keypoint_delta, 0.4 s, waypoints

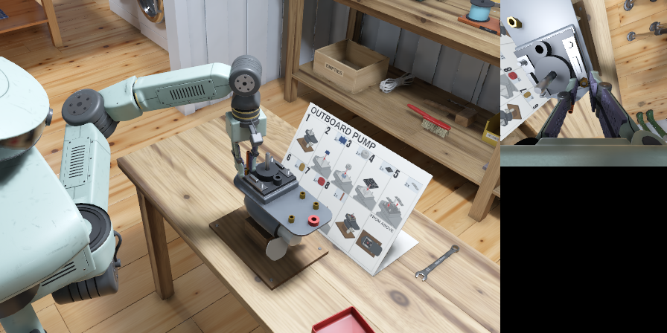R -7 747 925, 0 100 0, -95 0 -32, 20. Base. Camera 1008, 0 63 78, 100 0 0

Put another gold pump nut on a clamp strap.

R500488499505500502497500498 B500500500
